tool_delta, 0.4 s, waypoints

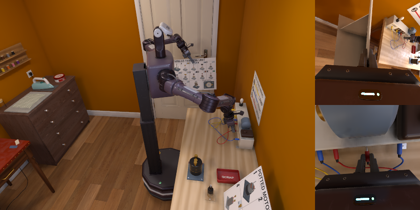R 447 1041 1120, 30 95 -7, -22 0 -98, 11. L 258 793 1840, 49 74 -47, -8 -50 -86, 3. Base. Camera 1095, -6 56 83, 99 11 0

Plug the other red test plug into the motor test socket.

R518500505500500500490 L500500499500500500497
